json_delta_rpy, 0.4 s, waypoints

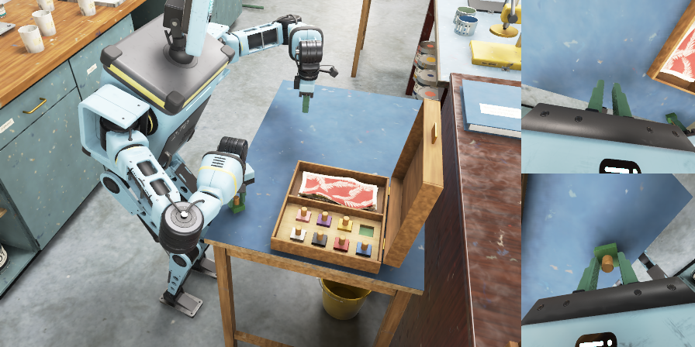R 328 -108 34, 0 0 -100, -61 -80 0, 34. L 415 277 177, 0 0 -100, 26 -97 0, 16. Base. Camera 774 -923 996, -30 68 -67, 91 41 0

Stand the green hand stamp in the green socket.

{"right": {"position": {"x": 0.1, "y": 0.0, "z": 0.2}, "grip": 0.21}, "left": {"position": {"x": 0.2, "y": 0.0, "z": 0.2}}}
